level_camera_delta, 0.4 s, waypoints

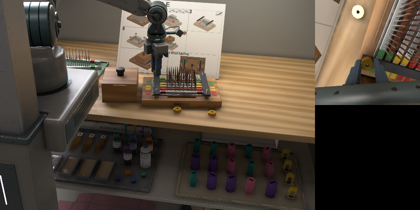R 7 651 1410, 0 100 -1, 39 0 -92, 26. Base. Camera 716, 1 49 87, 100 -2 0

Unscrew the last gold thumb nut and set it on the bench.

R500501500501412501474 B500500500
